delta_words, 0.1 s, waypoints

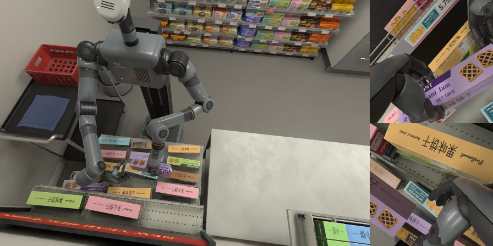R -325 1004 215, 40 54 74, 10 78 -62, 76, tips 17 0 123, 28 93 125, 6 93 125, -17 93 121. L -147 953 216, 5 99 -16, 26 14 95, 46, tips 17 -15 124, 26 -77 125, 6 -77 124, -15 -78 121. Base. Camera 1254, 1 89 45, 100 -1 0

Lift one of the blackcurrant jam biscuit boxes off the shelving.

R left 1 tipaway 0 close 1t500500500i500500499m500500500r500500500 L left 64 down 42 away 40 tipnear 8 ccw 3 tipleft 1 close 15t501484497i499510498m500505499r500501501 B500500500
